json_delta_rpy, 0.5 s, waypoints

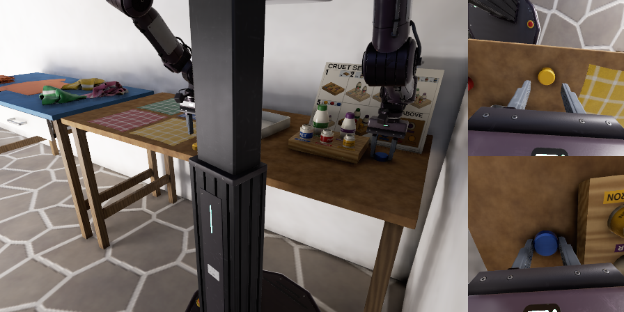R 434 -166 817, 0 0 -100, -20 98 0, 44. L 64 345 861, 0 0 -100, -20 98 0, 54. Base. Camera -568 -489 1232, 64 65 -41, 71 -70 -1

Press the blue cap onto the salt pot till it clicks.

{"right": {"position": {"x": -4.3, "y": -1.5, "z": 19.8}, "grip": 0.31}, "left": {"position": {"x": -0.3, "y": -0.2, "z": -6.4}}, "base": {"forward": 0.2, "left": 0.0, "turn_left": 0.0}}
